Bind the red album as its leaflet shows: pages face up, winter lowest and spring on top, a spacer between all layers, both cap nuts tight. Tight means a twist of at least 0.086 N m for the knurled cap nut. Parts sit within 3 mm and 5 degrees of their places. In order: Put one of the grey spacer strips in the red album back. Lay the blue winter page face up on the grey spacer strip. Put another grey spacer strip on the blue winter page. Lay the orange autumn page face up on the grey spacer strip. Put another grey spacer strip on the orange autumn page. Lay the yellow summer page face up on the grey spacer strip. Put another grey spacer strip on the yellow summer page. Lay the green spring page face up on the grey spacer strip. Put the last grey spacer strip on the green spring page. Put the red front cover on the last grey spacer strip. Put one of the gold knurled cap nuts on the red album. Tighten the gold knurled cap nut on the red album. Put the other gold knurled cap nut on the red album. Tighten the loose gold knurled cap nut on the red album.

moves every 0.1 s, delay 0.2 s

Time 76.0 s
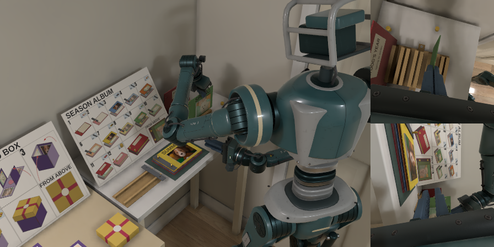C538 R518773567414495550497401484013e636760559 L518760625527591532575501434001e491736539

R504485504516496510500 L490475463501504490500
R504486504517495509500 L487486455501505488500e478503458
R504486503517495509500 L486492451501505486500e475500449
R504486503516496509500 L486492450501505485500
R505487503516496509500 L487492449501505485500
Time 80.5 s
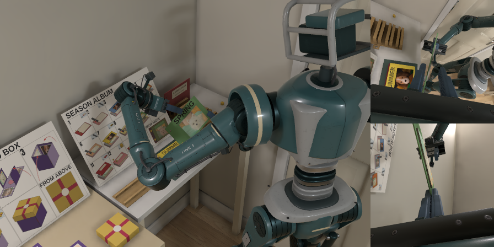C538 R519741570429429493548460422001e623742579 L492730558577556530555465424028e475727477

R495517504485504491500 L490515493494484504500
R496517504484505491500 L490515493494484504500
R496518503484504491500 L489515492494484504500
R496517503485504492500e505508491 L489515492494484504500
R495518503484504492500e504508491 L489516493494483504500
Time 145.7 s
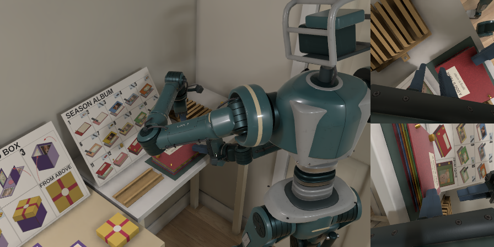C538 R506780566418529550475404515000e621753563 L499770593516598509507508401028e472725514

L527502539502483494500
L527503539502483495500
L527504538502483495500
L528505539502482495500
L527506539502482495500e528508526
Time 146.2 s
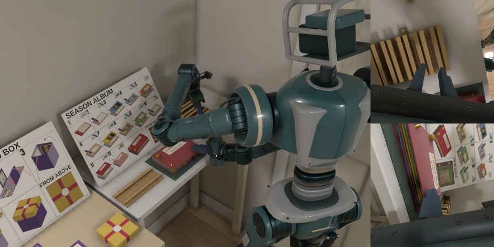C538 R506780566418529550475404515000e621753563 L514771615521596517539508408028e483731532

L527507539502483495500e530507525
L527507539502483494500
L527507539502482494500
L526507538502482495500
L526507538502483495500
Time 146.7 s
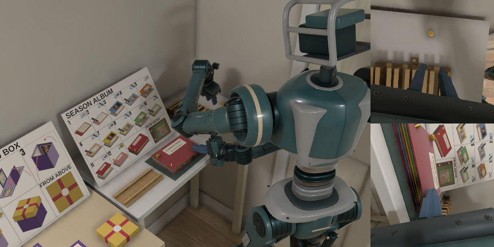C538 R506780566418529550475404515000e621753563 L528774634523594526565505424028e498734547

L523506534502485496500
L517505526502488497500
L510503516502493498500
L503502507501497499500
hold
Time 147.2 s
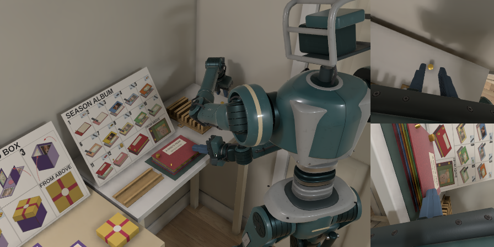C538 R506780566418529550476404515000e621753563 L542777653522591535585500447028e514731559

hold
hold
L500511500
L500520500
L500523501
L500520501
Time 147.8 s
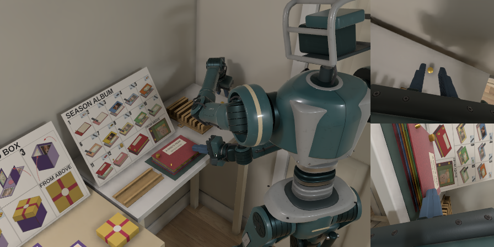C538 R506780566418529550475404515000e621753563 L542778654522591536586500449028e516731560

L500518500
L500515500
L500508500
L500502500
hold
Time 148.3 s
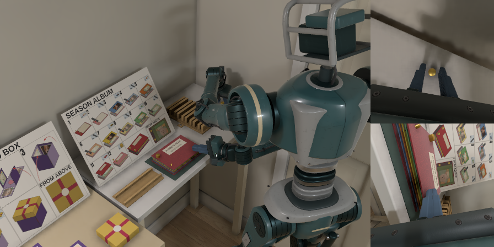C538 R506780566418529550475404515000e621753563 L542790654522591536586500448028e519732560

hold
L500500500500500501472
hold
hold
hold
hold
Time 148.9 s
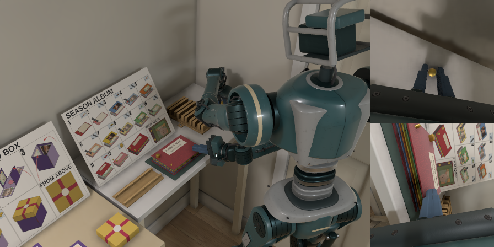C538 R506780566418529550475404515000e621753563 L542790654521591536586501448020e519733560

hold
L500495500
L500486500500499500500
L498475499500496500500
L497464498500493500500e491499497
L491464489501490499500
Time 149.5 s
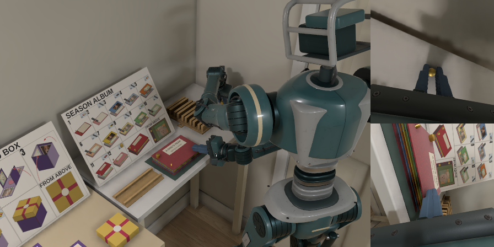C538 R506780566418529550475404515000e621753563 L542788654521591536586501449015e518732560

L480474475501488499500
L471487464502487499500
L467495459502487499500
L467500458502488499500
L467500458502488499500e473515456
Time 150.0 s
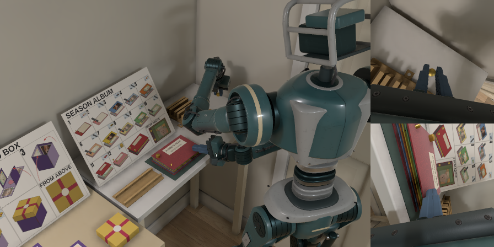C538 R506780566418529550475404515000e621753563 L534772644514589543594501467015e506737550

L467501457502488499500e476512454
L466501457502488499500
L466501457502487500500
L467501458502487500500
L466502457502488500500
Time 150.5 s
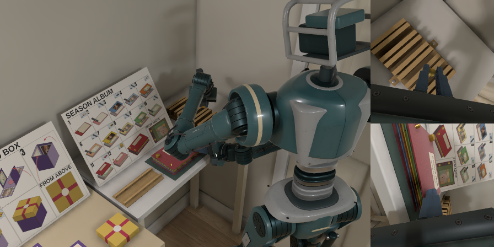C538 R506780566418529550475404515000e621753563 L516772621505587549599500489015e491744526

L466502457501488500500
L466502457501488500500
L466502458501488500500e486484451
L468502457501489500500e489480451
L471502455500489500500
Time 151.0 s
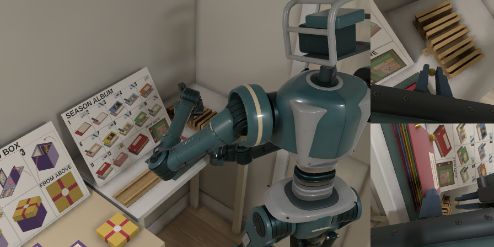C538 R506780566418529550475404515000e621753563 L498772598493585552599500513015e480740499

L477503453499491500500e494473451
L484504451498493500500e507485451
L491506448496496499500e518493450
L498508446495498499500e523493450
L503508447495499499500e525491453
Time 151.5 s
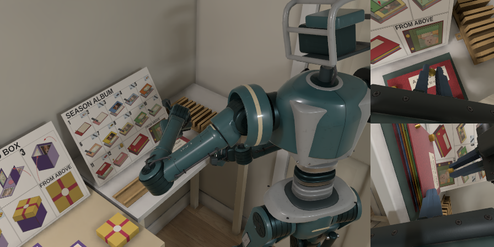C538 R506780566418529550475404515000e621753563 L484773573484585550595500530015e477728472

L505508449494500498500e530493456
L504508455494500498500e535500463
L503506466496500499500e535507473
L502504479e526508485
Le511504494
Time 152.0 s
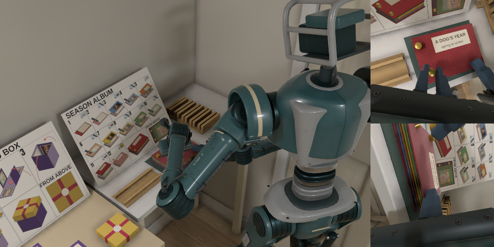C538 R506780566418529550475404515000e621753563 L485776545486590542595500532015e493725448

L500501498499500500500
hold
hold
L499502507
L497504513
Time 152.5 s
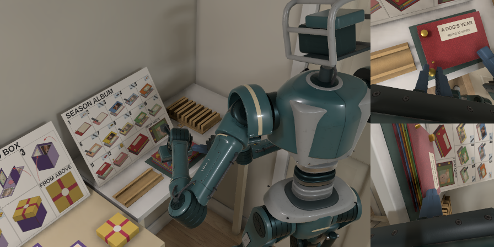C538 R506780566418529550475404515000e621753563 L486777540486591540595500532015e499727443

L496504513
L497505508
L499506504
L499506502
L500506500
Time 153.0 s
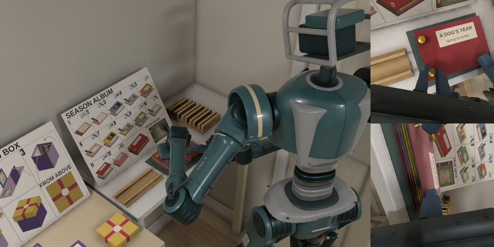C538 R506780566418529550475404515000e621753563 L485778544486591540595500532015e495729448

L500506500
L500504500
hold
hold
L500501500500500499510
